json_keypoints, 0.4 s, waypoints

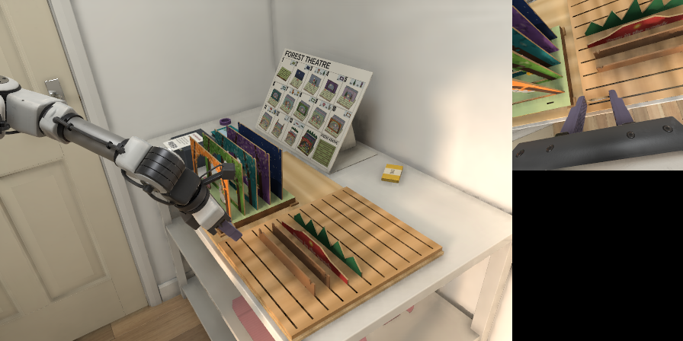R 642 105 80, 51 7 -86, 0 -100 -8, 39. Base. Camera 408 -507 591, 39 77 -50, 86 -50 -9
{"arm": {"points": [580.4, 96.7, 182.5, 641.6, 134.2, 81.9, 641.8, 75.5, 77.4]}, "base": [0.0, 0.0, 0.000]}

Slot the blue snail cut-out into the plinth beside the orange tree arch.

{"arm": {"points": [589.4, 185.5, 176.5, 650.5, 208.5, 75.3, 650.7, 188.6, 72.9]}, "base": [-0.2, -0.7, 0.000]}
